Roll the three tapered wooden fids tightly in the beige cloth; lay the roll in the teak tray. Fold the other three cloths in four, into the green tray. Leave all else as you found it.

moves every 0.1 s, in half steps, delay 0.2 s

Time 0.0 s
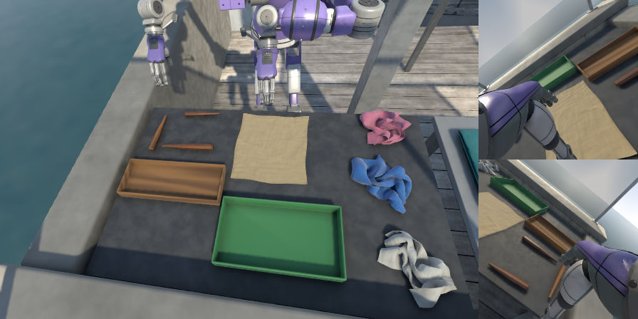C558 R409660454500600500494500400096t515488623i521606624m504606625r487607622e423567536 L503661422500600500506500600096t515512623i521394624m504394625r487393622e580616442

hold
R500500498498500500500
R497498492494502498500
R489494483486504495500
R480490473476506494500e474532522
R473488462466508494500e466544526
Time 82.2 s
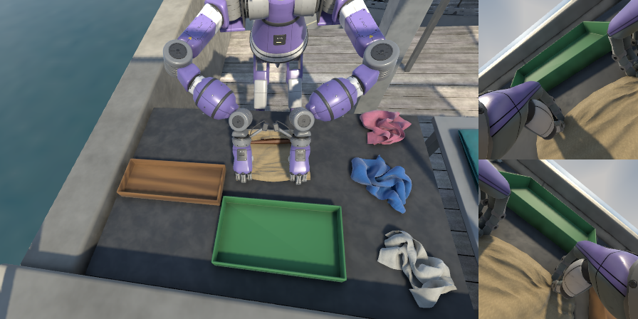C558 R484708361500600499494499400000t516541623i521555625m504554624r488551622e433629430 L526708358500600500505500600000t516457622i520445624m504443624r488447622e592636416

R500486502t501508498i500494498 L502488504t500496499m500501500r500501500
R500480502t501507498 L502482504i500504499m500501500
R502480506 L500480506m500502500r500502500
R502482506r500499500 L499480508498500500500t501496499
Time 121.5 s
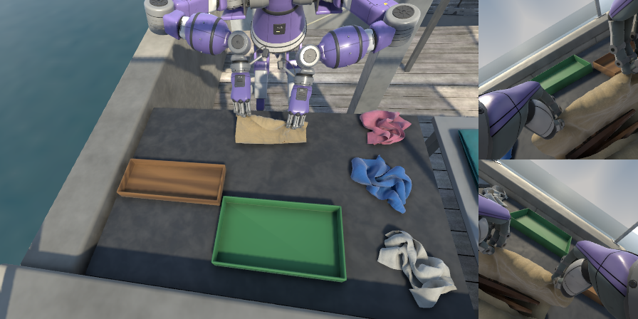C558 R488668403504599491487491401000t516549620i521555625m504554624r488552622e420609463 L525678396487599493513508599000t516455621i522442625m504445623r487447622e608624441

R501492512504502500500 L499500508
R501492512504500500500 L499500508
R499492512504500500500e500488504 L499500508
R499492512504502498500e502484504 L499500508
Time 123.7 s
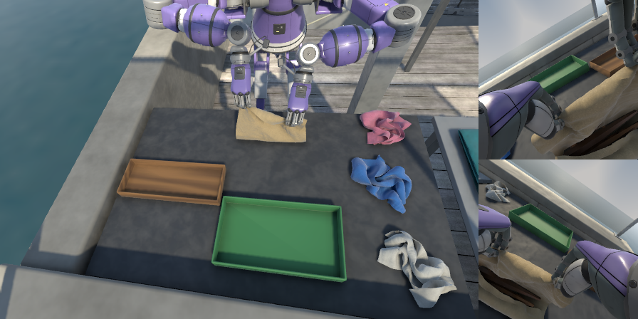C558 R488664408506600499485500401000t516549620i521555625m504554624r488552622e420605464 L525679399487599494514508599000t516455621i522442625m504445623r487447622e609625441

R497520454 L500516474508498499500
R495522454 L500518474508498499500
R495520456498498500500e513506487 L500518474
R495524458 L500520476504500500500
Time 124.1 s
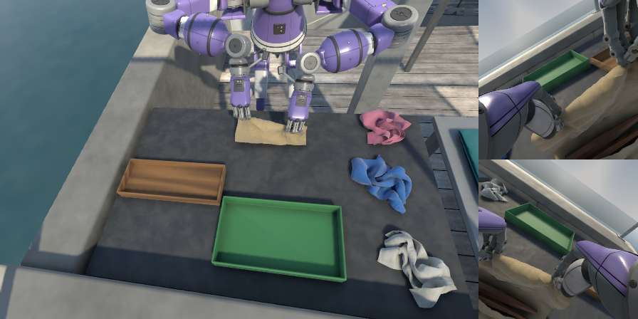C558 R487668398506600500486501401000t516549620i521555625m504554624r488552622e422608461 L525682393488599499514502599000t516455621i522442625m504445623r487447622e607625440

R495526458 L500522476504498498500
R497528460500500500500 L500524476504498498500
R495532462 L500526476
R497532464 L500526476502500500500
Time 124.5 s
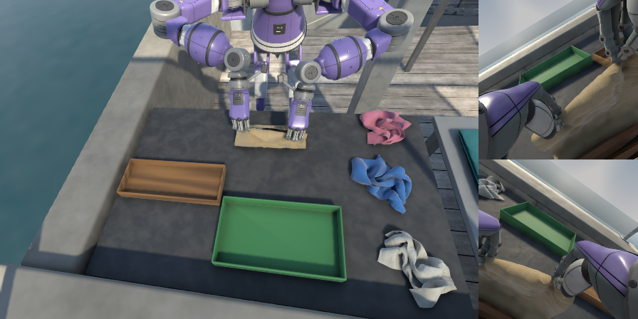C558 R487672390506600499487500401000t516549620i521555625m504554624r488552622e425610458 L525686389488599502513500599000t516455621i522442625m504445623r487447622e604627439

R496534466500498500500 L498526478502498500500
R496534466 L498526478502498500500
R494538468 L498528478502500500500e484506495
R496538470 L499528480502500500500
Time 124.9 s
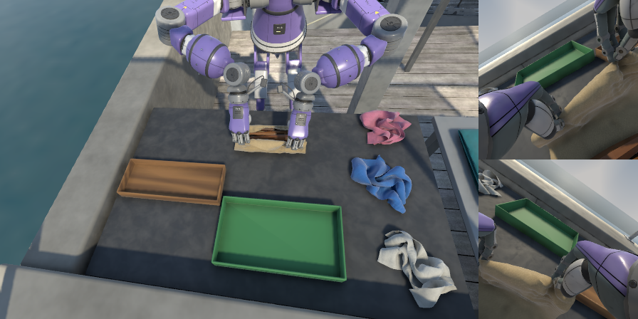C558 R486680381505600500488501401000t516549620i521555625m504554624r488552622e429614454 L524692383488599505512497599000t516455621i522442625m504445623r487447622e601630438

R496540470e519520485 L497528480
R496542472e519518487 L499530480502498500500
R498540476498498500500 L499530482
R497532482 L497522486
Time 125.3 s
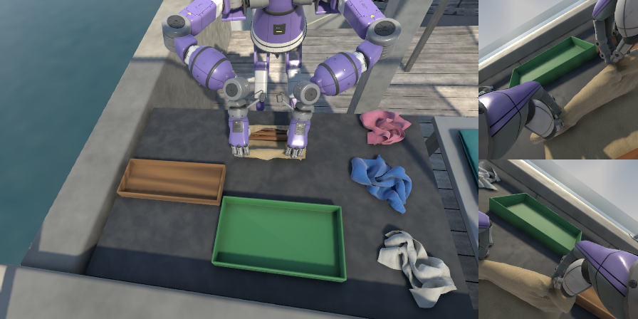C558 R485688375505600500488501401000t516549620i521555625m504554624r488552622e432619451 L524697379488599506512496599000t516455621i522442625m504445623r487447622e597632437

R497522488 L499518492
R498508494
R500502498 L500502498
L500500500
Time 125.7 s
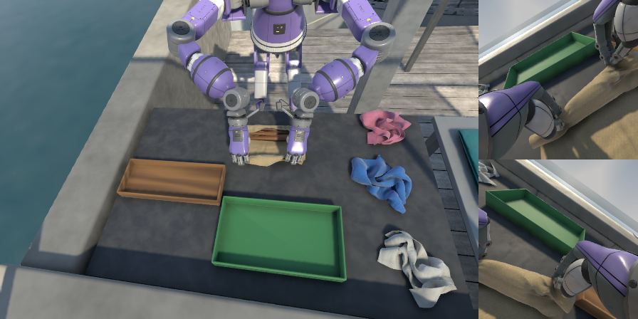C558 R484695371505600500489500401000t516549620i521555625m504554624r488552622e435623449 L523703376488599507511495599000t516455621i522442625m504445623r487447622e594635436

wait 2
Lt501487495
Lt501489496i498513496m500502500
Li498512496
Lt500494498i499509497m501500500r500498500
Lt500504501i500503498m500498501r500495500
Lt499510502i500499499m500496501r500493500
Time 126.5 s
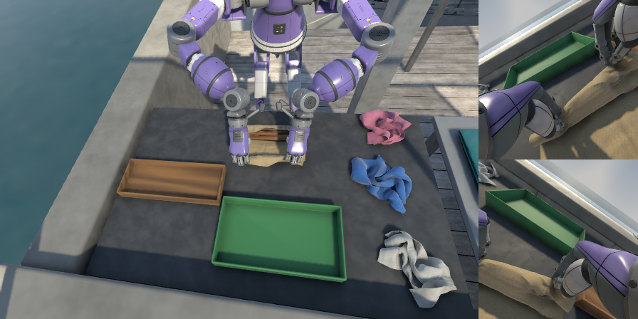C558 R484695371505600499489500401000t516549620i521555625m504554624r488552622e435623449 L523703376488599506511495599000t516455622i521442626m504445624r487447622e594635436

Lt499511503
Lt499509502m500497501
Lt500506501i500497501m500497501r500497500
Lt500504500i500496500m500496500r500496500
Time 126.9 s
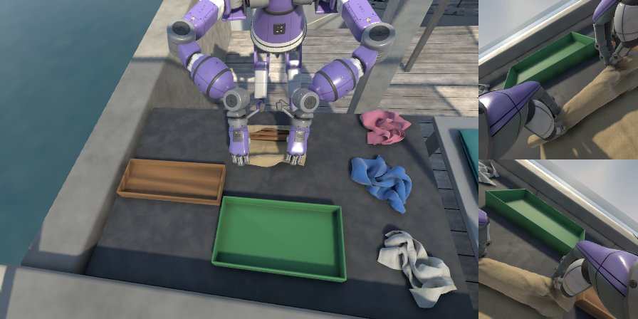C558 R484695371505600499489500401000t516549620i521555625m504554624r488552622e435623449 L523703376488599506511495599006t515463624i521442625m504442625r487441622e594635436

Li500497500m500497500
hold
Lt500502500i500498500m500498500r500498500
Lt500503500i500497500m500497500r500497500
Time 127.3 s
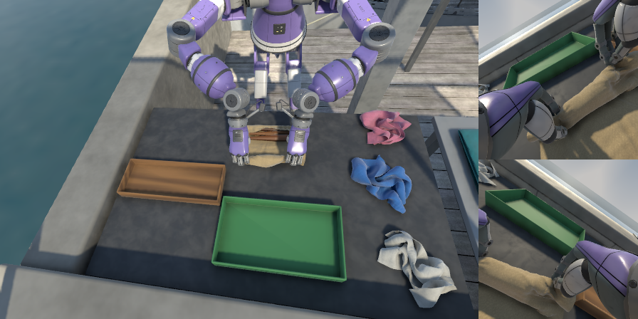C558 R484695371505600499489500401000t516549620i521555625m504554624r488552622e435623449 L523703376488599506511495599016t515469624i521438625m504438625r487437622e594635436

Li500497500m500497500
hold
Lt500503500i500498500m500498500r500498500
hold
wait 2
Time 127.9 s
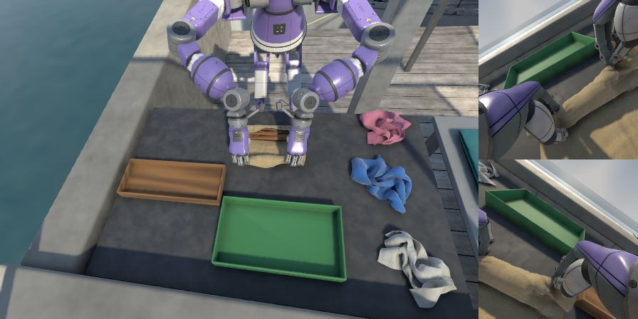C558 R484695371505600499489500401000t516549620i521555625m504554624r488552622e435623449 L523703376488599506511495599023t514472624i521434625m504434625r487433622e594635436

hold
hold
L500486502t501501500i500499500m500499500r500499500
L500472504t501502500i500497500m500497500r500497500
L500460506t500503500i500496500m500496500r500497500
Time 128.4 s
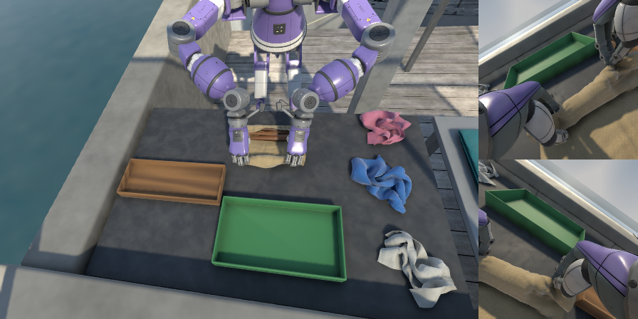C558 R484695371505600499489500401000t516549620i521555625m504554624r488552622e435623449 L523703376488599506511495599026t514474624i521433625m504433625r487432622e594635436

L501462508m500497500
L499468512t500504500i500496500m500496500r500496500
L497478516502500500500i500498500m500498500r500497500
L493486520504500500500t500505500i500495500m500495500r500495500
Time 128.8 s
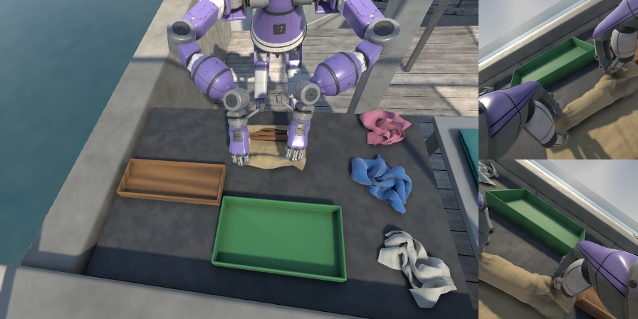C558 R484695371506600499489500401000t516549620i521555625m504554624r488552622e435623449 L524695378488599506511495599033t515477624i521429625m504429625r487429622e596632436

L491488519504502500500t500503500i500498500m500498500r500498500
L488488521504502498500t500506500i500495500m500495500r500495500e498486498
L488490523504500498500t500502500i500498500m500498500r500498500e496486498
L484490525506500500500t500506500i500494500m500494500r500494500
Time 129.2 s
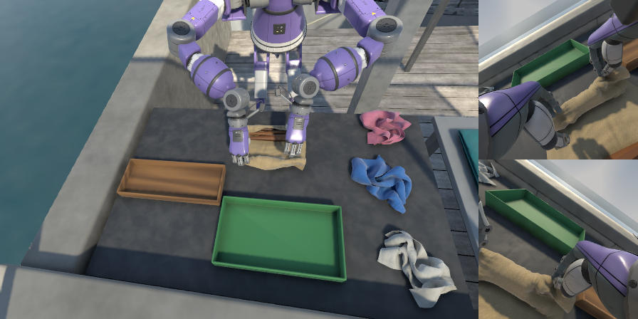C558 R484695371505600499489500401000t516549620i521555625m504554624r488552622e435623449 L522692382488599508512493599041t515481624i521425625m504425625r487425622e597630437

L484492527t500502500i500498500m500498500r500498500
L486494527504502500500t500506500i500494500m500494500r500494500
L486496527506502500500t500502500i500498500m500499500r500498500
L484496527t500507500i500493500m500494500r500493500
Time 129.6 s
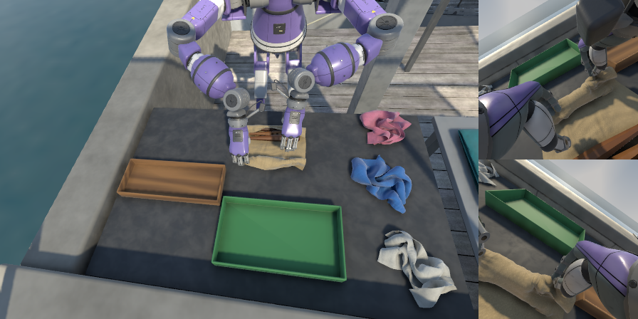C558 R484695371505600499489500401000t516549620i521555625m504554624r488552622e436623449 L519690387488599512512490599051t515486624i521420625m504420625r487420622e597628436

L484496529504500500500t500502500i500499500m500498500r500498500
L486498529t500507500i500494500m500493500r500494500
L488500529t500502500i500499500m500498500r500499499
L490502529500500502500t501507500i500493500m500493500r500493499
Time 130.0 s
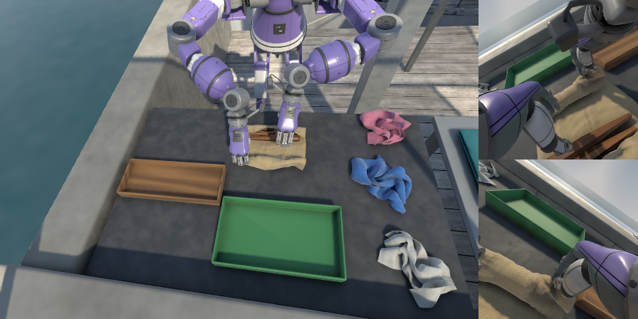C558 R484695371505600499489500401000t516549620i521555625m504554624r488552622e436623449 L516689394488598515513487598060t515491624i521416625m504416625r487415622e596628436

L490504529498500502500t501502500i500498500m500498500r500498500e502498500
L490508531494500502500t500507500i500493500m500493500r500493500
L490512533490500501500t500502500i500498500m500498500r500498500
L492516533488500501500t500507500i500493500m500493500r500493500
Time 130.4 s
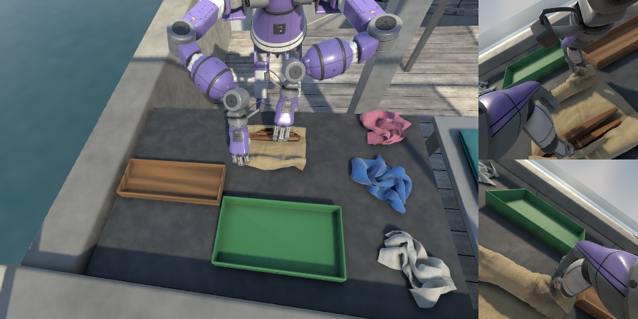C558 R484695371505600499489500401000t516549620i521555625m504554624r488552622e436623449 L514689399487598514513488598071t515496624i521410625m504410625r487410621e596628436

L492518531486500501500t500503500i500497500m500497500r500497500
L494516526488500501500t500505500i500495500m500495500r500495500
L495510520492500501500t500503500
L497504510
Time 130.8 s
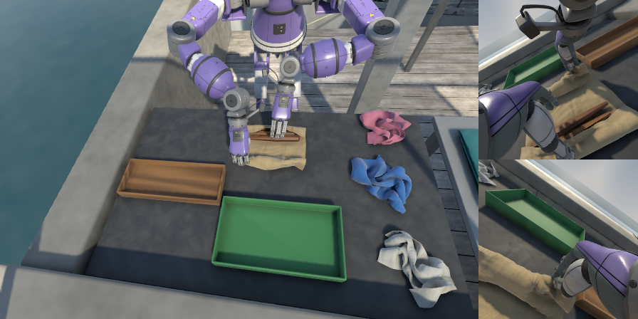C558 R484695371505600499489500401000t516549620i521555625m504554624r488552622e435623449 L512693406486599504513498599083t515502625i521404625m504404625r487404622e596631436

hold
hold
L496508502500500498500
L490514505498500496500r500501500
L483522507496500496500t500495501i500503501m500501500
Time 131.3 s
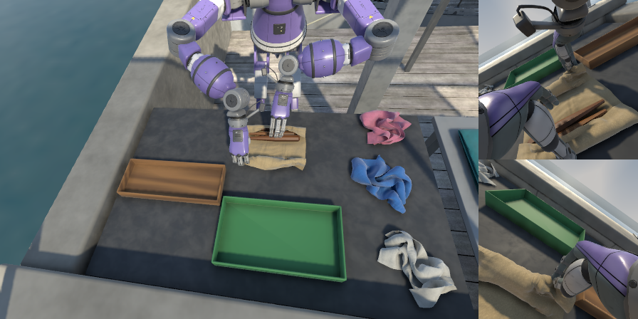C558 R484695371505600499489500401000t516549620i521555625m504554624r488552622e435623449 L511693408486599502513500599088t515505624i521402625m504402625r487402622e596632436

L483528509496502496500t500498500i500502500e474510494
L489532507t500497500
L494532502498500498500t500497500i500501500r500502500
L500534502t500501500i500499500
